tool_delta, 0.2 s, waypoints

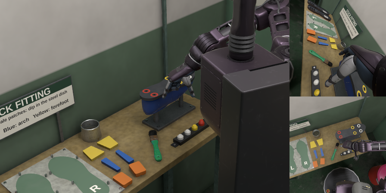R 78 770 1314, 0 100 0, -100 0 -3, 61, tips 13 -11 103, 13 89 104, 5 37 63, -9 34 56, -18 33 50. Base. Camera 959, -2 50 86, 100 5 0

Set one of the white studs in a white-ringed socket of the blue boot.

R500500503500500500496t500505501i500493501m500500501r500500500l501499501 B500500500
